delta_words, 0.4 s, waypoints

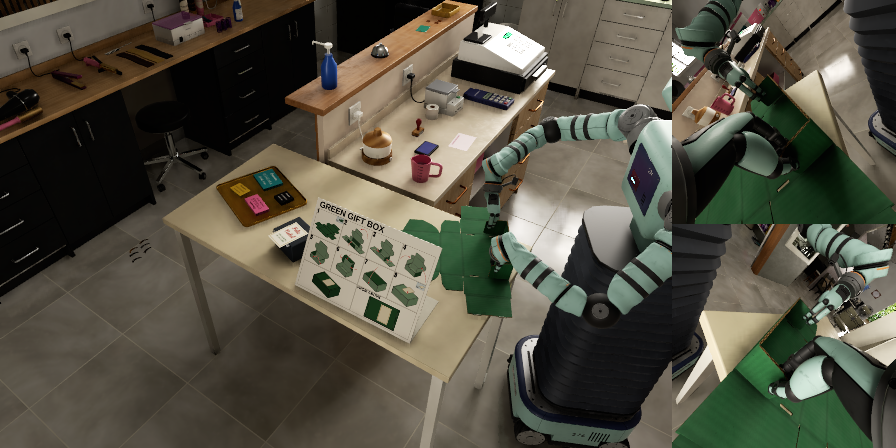R 516 1199 1374, 0 100 0, -18 0 -98, 4, tips 12 29 105, 18 44 106, 4 48 105. L 484 1198 1165, 0 100 0, -13 0 -99, 5, tips 12 -29 105, 17 -45 105, 3 -48 105. Base. Camera 2113, -1 65 76, 100 2 0

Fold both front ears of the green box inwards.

R up 6 away 4 cw 2 open 22t500492499i500516500m500510501 L up 5 near 4 ccw 2 open 19t501509500i500488500m500491500 B500500500
